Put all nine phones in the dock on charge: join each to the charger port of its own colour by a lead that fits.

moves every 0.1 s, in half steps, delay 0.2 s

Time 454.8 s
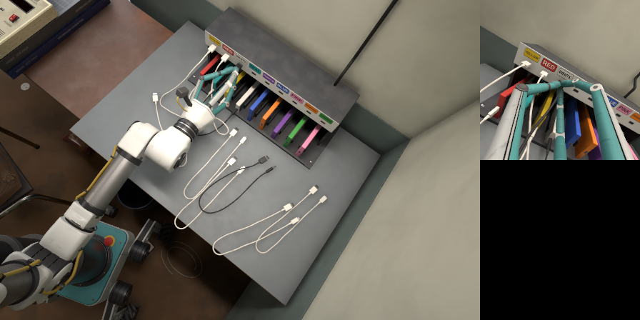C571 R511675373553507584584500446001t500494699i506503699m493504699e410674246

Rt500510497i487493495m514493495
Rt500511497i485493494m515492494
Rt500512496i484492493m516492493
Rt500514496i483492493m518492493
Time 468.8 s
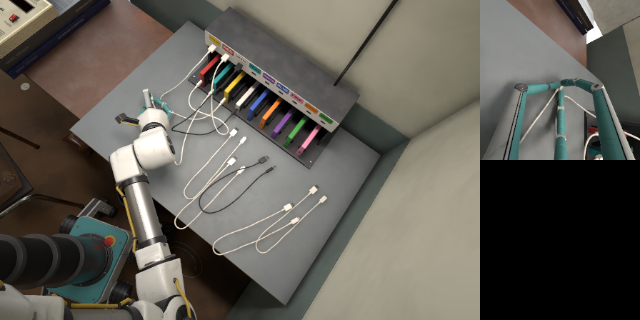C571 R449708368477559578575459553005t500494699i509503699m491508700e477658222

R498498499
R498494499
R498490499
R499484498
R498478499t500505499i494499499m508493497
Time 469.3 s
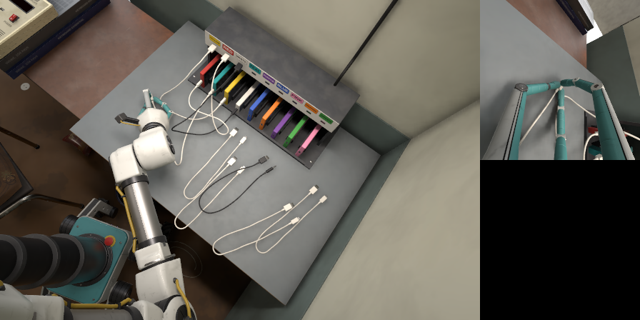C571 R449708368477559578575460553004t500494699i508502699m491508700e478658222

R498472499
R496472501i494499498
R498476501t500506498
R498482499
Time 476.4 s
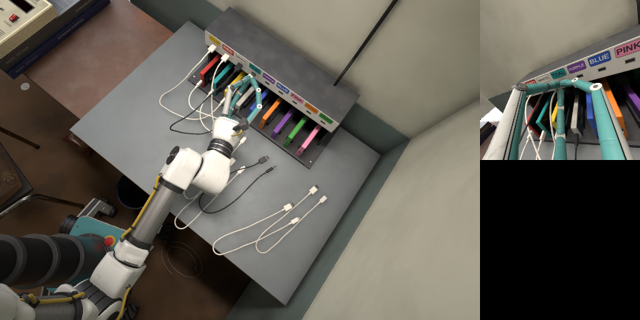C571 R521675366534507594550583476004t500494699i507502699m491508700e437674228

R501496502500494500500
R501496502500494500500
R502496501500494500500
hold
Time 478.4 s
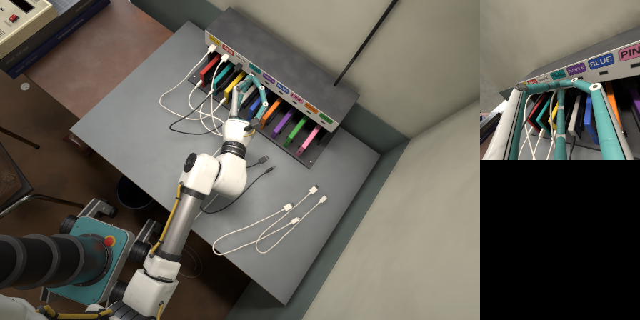C571 R523675367520507598553583483002t500495699i506501698m492507699e460666217

R503496510
hold
R501496510
R501496510
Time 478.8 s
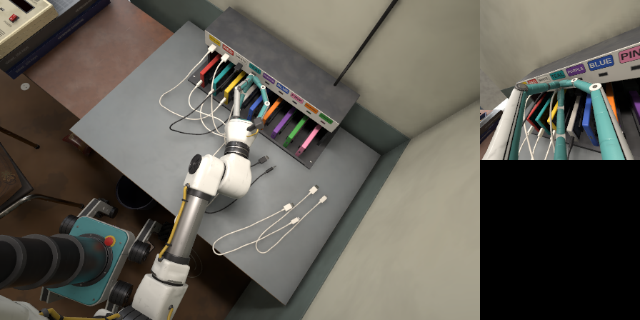C571 R523674367519507598553583484002t500495699i506501698m492508699e464664216

hold
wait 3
R499498511504500505500
R499498511507500510500t500515494i482492492m520485490
R499500511510500514500
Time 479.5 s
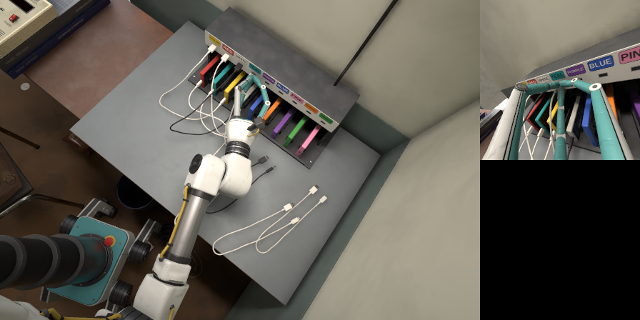C571 R523674367519507598553583484002t500495698i506501698m492508699e464664216

R500500508512500513500
R500500508509500510500
R501500510
hold
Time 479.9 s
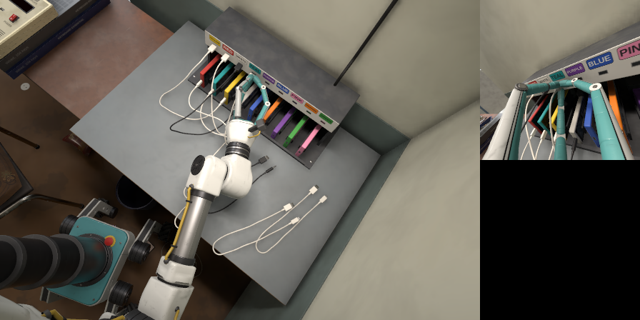C571 R523674368518503598548587489002t500495699i506501698m492508699e470661214

R499496511501500502500
hold
hold
hold
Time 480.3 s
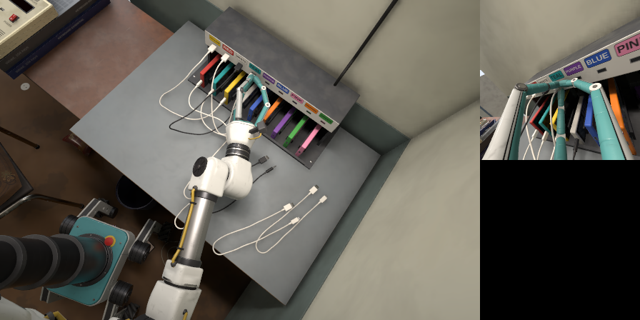C571 R524675368518502598546588490002t500494699i506500698m492508699e472660214

hold
R498498507t500513495i484494493m517487493
R497498503t500503498i494499497m507493497
R496498501t500492500i506506500m496499500
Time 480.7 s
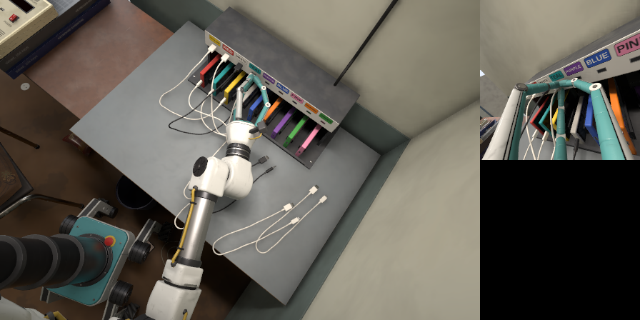C571 R524675368518502598546588490002t500494699i506500698m492508699e472660214

R495498497t500488501i510509502m492502501
R491496490t500488501i511509502m491502501
R485494484499502498500t500494501i506504502m494502501
R480494481496504487500t500499500i501501500m498501500
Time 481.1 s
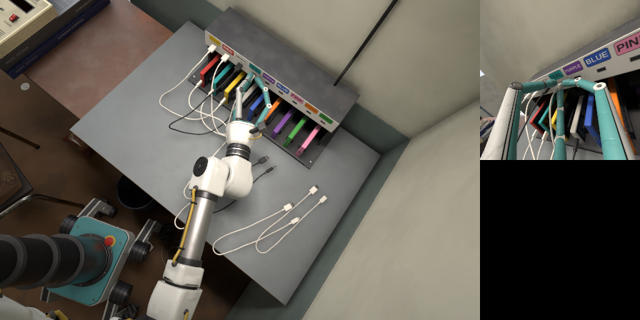C571 R523675367518502598546588490021t500482699i515509699m485509699e472659213

R478494481491508476500t500501500
R479494485486510467500m501500500
R482496489484512461500
R488496493482512459500
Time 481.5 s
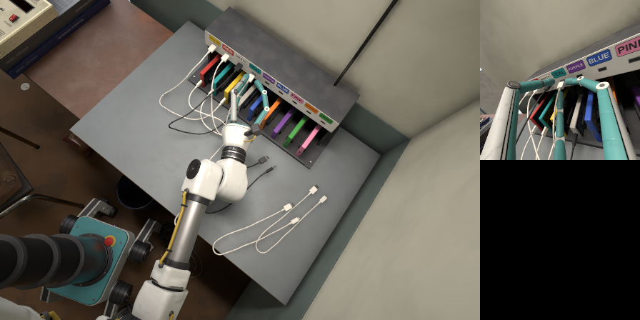C571 R521675365521504598554583485024t500481699i516510699m484510699e459666214

R488498495482512459500
R489498499482514461500
R490498501484514461500
R490496503484512459500
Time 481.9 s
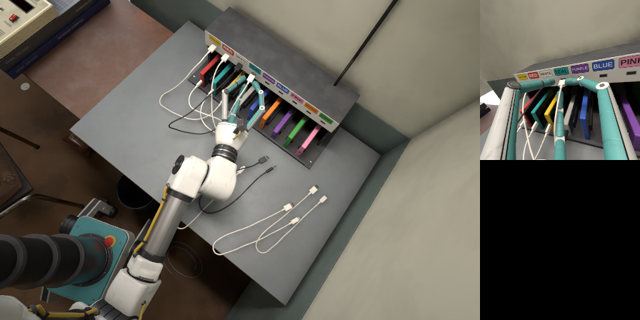C571 R520675364528508596568569475024t500481699i516510699m484509700e448670219

R490498503484512459500
R490498503484512459500
R490498503484512459500
R490496503484512459500
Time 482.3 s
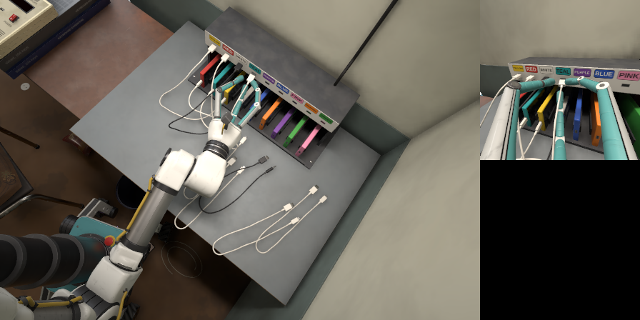C571 R519675364536510593579550464024t500481699i516510699m484509700e436674225

R490498503482512459500
R490500503482512461500
R490500503484512461500
R490498503484512459500
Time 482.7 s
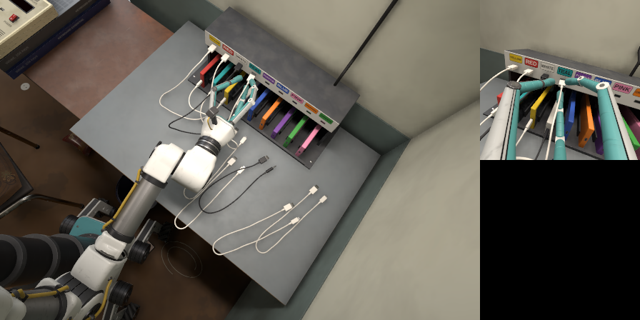C571 R519675365545510589585525454024t500481699i516510699m484509700e425675233

R490498503484512461500
R492498502488510472500
hold
R496496499498502492500
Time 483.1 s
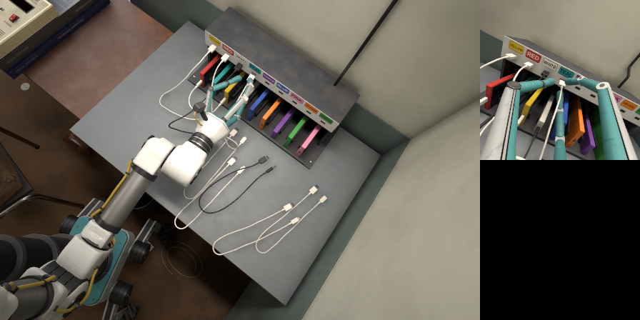C571 R518675365552508585585505448024t500481699i516510699m484509700e418675237

hold
R498498499
hold
hold
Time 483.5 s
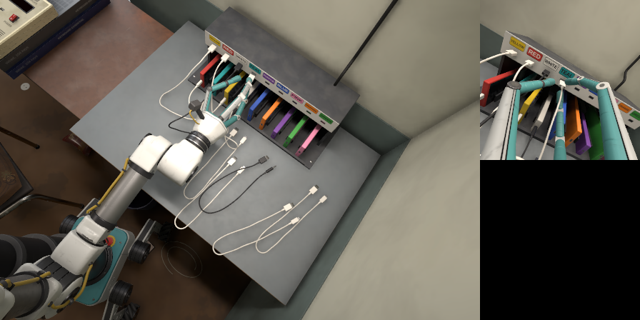C571 R518675365553507584584500446024t500481699i516510699m484509700e415675239

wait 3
R501498496i499499500m501499500
R505498494t500507498i492495497m509495497
R506500492t500502500i499499500m502499500
R506500492500502500500t500504499i495497498m506497498
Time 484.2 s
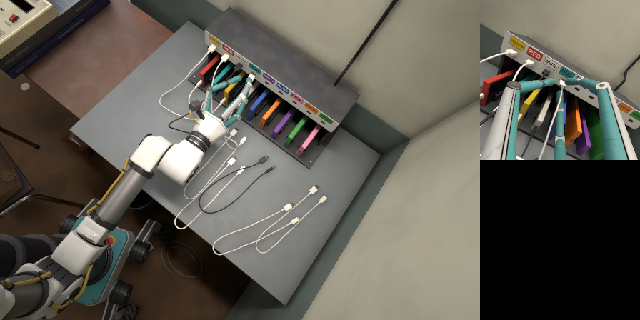C571 R518676365553507584585500447019t500483699i513508699m487508699e416675239

Rt500506499i493496498m507496498
Rt500501500i498499500m502499500
Rt500506498i493496498m508495497
Rt500511495i486492494m515491493
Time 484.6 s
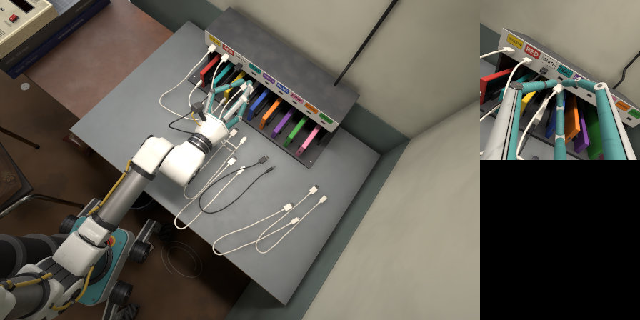C571 R519676364554507584584500446011t500487698i510506698m490506698e416675238

Rt500519492i476486488m525485487
Rt500519492i474486487m527484486
R498498499t500515494i475490488m528486486
Ri475491489
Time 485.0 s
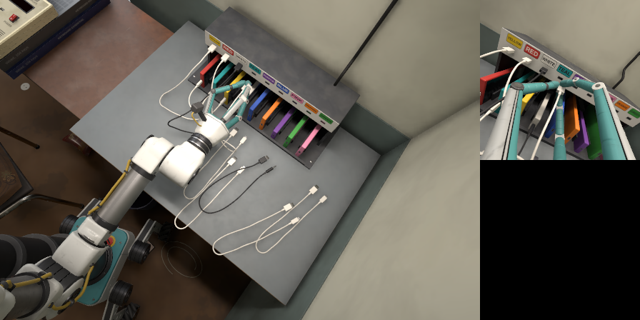C571 R519676364554507584584500446003t500493696i507501696m492503697e416675239

Rt500514495
hold
R498496501i474492488
R497494505
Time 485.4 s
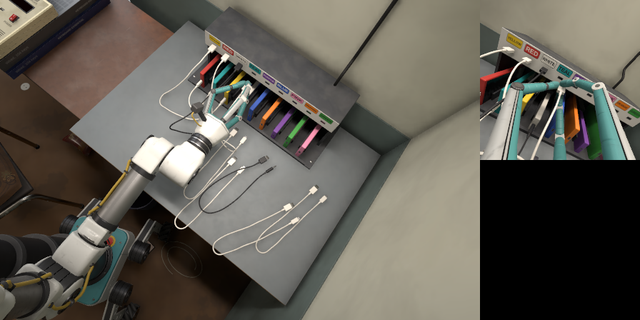C571 R520676364554507584584500446002t500493696i507502696m492504697e416675239

R498494507
R498494507
R500494506t500513495i473493488m529487485
R502494508
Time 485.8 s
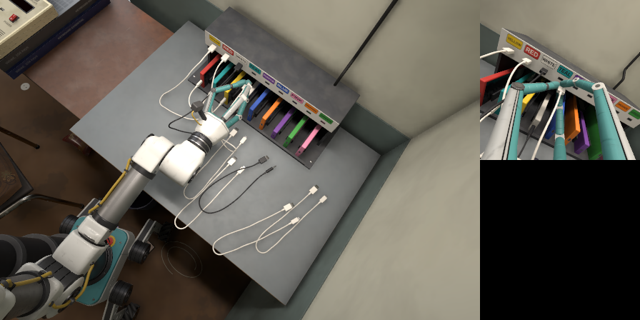C571 R520676365554507584584500446002t500493696i507502696m492504697e416675240

R502496508
R504496507
R504496507
R504496505t500512496i472494488
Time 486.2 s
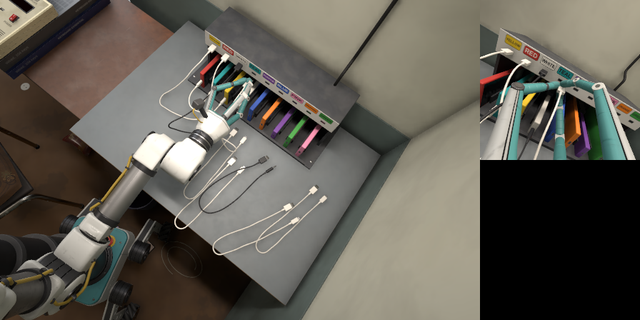C571 R520676366554507584584500446002t500493696i507502696m492504697e416675241

R504496505
R504496505
hold
R501496504m531487485
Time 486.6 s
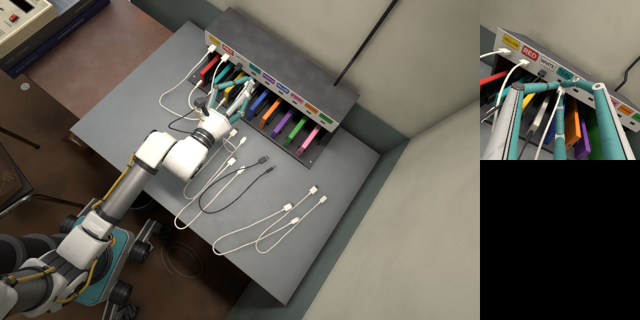C571 R521675367554507584584500446002t500493696i507503696m492504697e417675242

R501496504
R501496504t500511496i471494487m531486484
hold
hold
